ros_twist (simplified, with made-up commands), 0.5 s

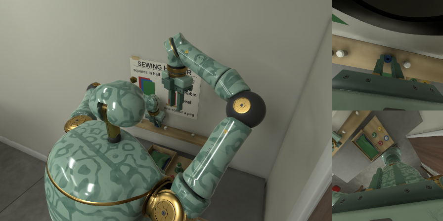R 316 -18 1354, 0 0 -100, -13 -99 0, 30. L 536 305 986, 32 11 -94, 31 -95 -1, 20. Base. Camera -196 -446 1749, 62 58 -53, 68 -73 1

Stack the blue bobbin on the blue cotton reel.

right_twist: {linear: {x: 0.000, y: 0.000, z: 0.000}, angular: {x: 0.00, y: 0.00, z: 0.00}}
right_gripper: {position: 0.030}
left_twist: {linear: {x: -0.004, y: -0.002, z: 0.018}, angular: {x: 0.00, y: 0.00, z: 0.00}}
left_gripper: {position: 0.016}
cmd_vel: {linear: {x: 0.000, y: 0.000}, angular: {z: 0.000}}
